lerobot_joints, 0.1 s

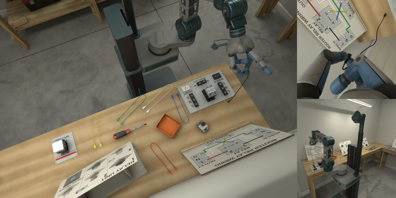R joints 18 61 -15 102 13 48 -101, 248 -484 1214, -1 -71 -70, 99 10 -12, 2, tips 0 -9 158, -24 0 99, 0 12 158, -126 0 136. Torso joints 573. Base. Camera -241 -755 1996, 8 38 -92, 92 -37 -7
{"j1.pos": 17.8, "j2.pos": 60.6, "j3.pos": -14.9, "j4.pos": 101.9, "j5.pos": 13.3, "j6.pos": 47.6, "j7.pos": -100.6, "grip.pos": 1, "thumb_x.pos": 0.0, "thumb_y.pos": -9.5, "thumb_z.pos": 158.2, "index_x.pos": -23.9, "index_y.pos": 0.0, "index_z.pos": 98.7, "middle_x.pos": 0.0, "middle_y.pos": 11.8, "middle_z.pos": 158.1, "ring_x.pos": -126.2, "ring_y.pos": 0.0, "ring_z.pos": 135.7, "t1.pos": 573.1, "forward.pos": 0.0, "left.pos": 0.0, "turn_left.pos": 0.0}

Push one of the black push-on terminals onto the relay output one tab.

{"j1.pos": 16.7, "j2.pos": 60.0, "j3.pos": -13.7, "j4.pos": 101.5, "j5.pos": 15.6, "j6.pos": 45.7, "j7.pos": -99.1, "grip.pos": 0, "thumb_x.pos": 0.0, "thumb_y.pos": -5.0, "thumb_z.pos": 156.5, "index_x.pos": -24.2, "index_y.pos": 0.0, "index_z.pos": 99.3, "middle_x.pos": 0.0, "middle_y.pos": 6.9, "middle_z.pos": 155.1, "ring_x.pos": -126.5, "ring_y.pos": 0.0, "ring_z.pos": 135.0, "t1.pos": 573.1, "forward.pos": 0.1, "left.pos": 0.0, "turn_left.pos": 0.0}
